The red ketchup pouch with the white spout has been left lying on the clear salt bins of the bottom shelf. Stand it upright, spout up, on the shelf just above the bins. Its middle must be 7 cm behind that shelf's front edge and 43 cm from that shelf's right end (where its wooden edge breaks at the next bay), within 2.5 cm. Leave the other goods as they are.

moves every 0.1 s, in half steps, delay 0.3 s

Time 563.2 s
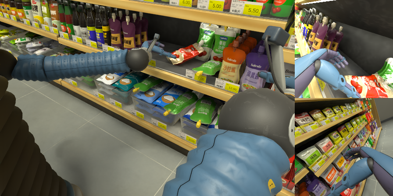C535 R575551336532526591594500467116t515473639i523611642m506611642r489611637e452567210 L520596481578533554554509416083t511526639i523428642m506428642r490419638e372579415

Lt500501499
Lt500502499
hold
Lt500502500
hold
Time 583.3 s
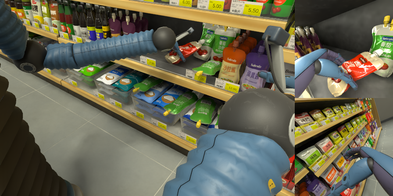C535 R575551336532526591594500467116t515473639i523611642m506611642r489611637e452567210 L536601483553575540540520410044t515502643i522440642m506446642r490439638e395576423

L483482514508488477500
L484484517508488477500i500505498
L486484522508486477500e496502494
L488484527508486477500
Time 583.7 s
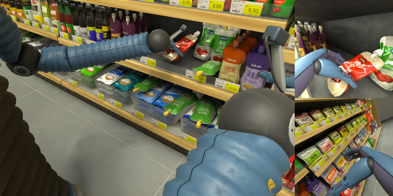C535 R575551336532526591594500467116t515473639i523611642m506611642r489611637e452567210 L533598486561563548550517415044t515502643i522440642m506446642r490439638e391578420

L490484531510486478500
L490486531511488481500
L492486532511488481500
L492486536510486478500
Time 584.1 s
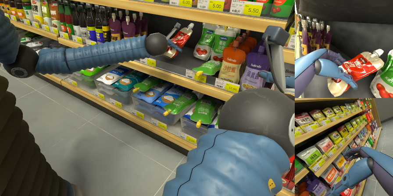C535 R575551336532526591594500467116t515473639i523611642m506611642r489611637e452567210 L530595492565550558560513421044t515502643i523441641m506446642r490439638e390578419

L494486537510486478500
L494486537511486481500
L493488534510486483500
L495490526507490485500e519496507
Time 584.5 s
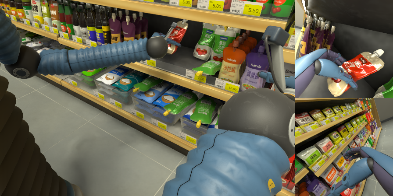C535 R575551336532526591594500467116t515473639i523611642m506611642r489611637e452567210 L529592501565535567569509428044t515502643i523441641m506446642r490439638e393578418

L497490516505494489500
L498492508
L499492502501498498500
L498494499
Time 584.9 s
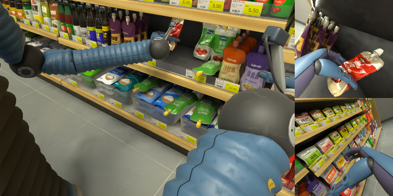C535 R575551336532526591594500467116t515473639i523611642m506611642r489611637e452567210 L528590507563524574575505434044t515502643i523441641m506446642r490439638e396577419

hold
hold
hold
hold
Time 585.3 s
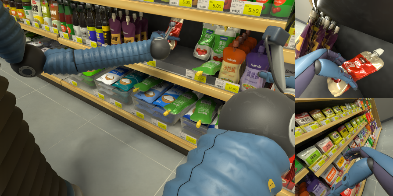C535 R575551336532526591594500467116t515473639i523611642m506611642r489611637e452567210 L528590507563524574575505435044t515502643i523441641m506446642r490439638e396577419

hold
hold
hold
hold
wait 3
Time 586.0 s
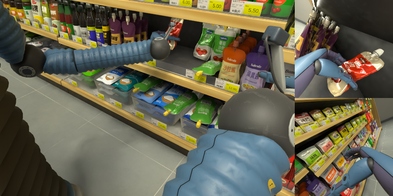C535 R575551336532526591594500467116t515473639i523611642m506611642r489611637e452567210 L528590507563524574575505435044t515502643i522441641m506446642r490439638e396577419

hold
hold
hold
hold
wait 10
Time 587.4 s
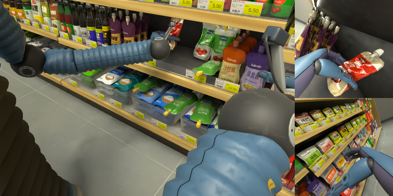C535 R575551336532526591594500467116t515473639i523611642m506611642r489611637e452567210 L528590507563524574575505435044t515502643i522441641m506446642r490439638e396577419

hold
hold
hold
hold
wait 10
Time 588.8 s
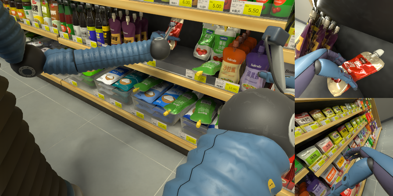C535 R575551336532526591594500467116t515473639i523611642m506611642r489611637e452567210 L528590507563524574575505435044t515502643i522441641m506446642r490439638e396577419

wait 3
L505494509
L511496518502498501500
L518498528
L522498534503498499500
L523498537503498499500
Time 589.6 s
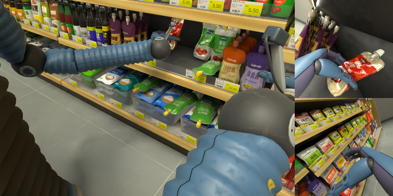C535 R575551336532526591594500467116t515473639i523611642m506611642r489611637e452567210 L529591509562524575576506435044t514502643i522441641m506446642r490439638e398577420

L522498534502498501500
L519498531502498501500
L519500526500498500500
L516502523500498500500e531486514
